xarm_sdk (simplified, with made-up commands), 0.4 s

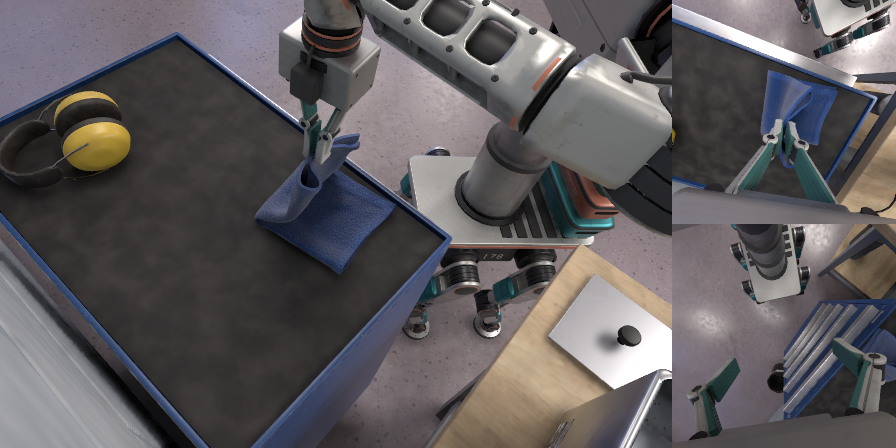R 343 12 1183, 0 0 -100, 0 100 0, 144. L 554 321 1093, 2 -2 -100, -80 61 -2, 6. Camera 601 775 1596, -11 -54 -83, -99 5 10
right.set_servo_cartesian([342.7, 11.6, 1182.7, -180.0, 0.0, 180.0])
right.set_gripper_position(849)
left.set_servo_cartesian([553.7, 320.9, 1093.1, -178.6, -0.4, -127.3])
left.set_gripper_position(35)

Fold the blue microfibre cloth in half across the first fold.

right.set_servo_cartesian([342.5, 11.7, 1182.8, -180.0, -0.1, 180.0])
right.set_gripper_position(850)
left.set_servo_cartesian([567.5, 309.7, 1111.2, -180.1, 0.0, -127.3])
left.set_gripper_position(42)
